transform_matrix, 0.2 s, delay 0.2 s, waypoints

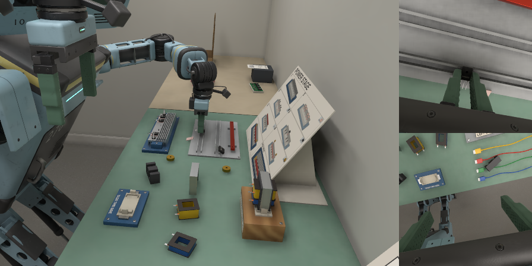R 339 -382 343, 0 0 -100, 0 -100 0, 110. L 506 226 28, 0 0 -100, 0 -100 0, 15. Base. Camera 557 -830 523, -5 90 -44, 100 7 5
right matrix: 1.000 0.000 0.000 0.339 0.000 -1.000 0.000 -0.382 0.000 0.000 -1.000 0.343; gripper: 0.110
left matrix: 1.000 0.001 0.002 0.506 0.001 -1.000 -0.002 0.226 0.002 0.002 -1.000 0.028; gripper: 0.015
base: 0.000 0.000 0.000

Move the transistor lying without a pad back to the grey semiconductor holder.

left matrix: 1.000 0.001 0.006 0.506 0.001 -1.000 -0.004 0.227 0.006 0.004 -1.000 0.026; gripper: 0.014
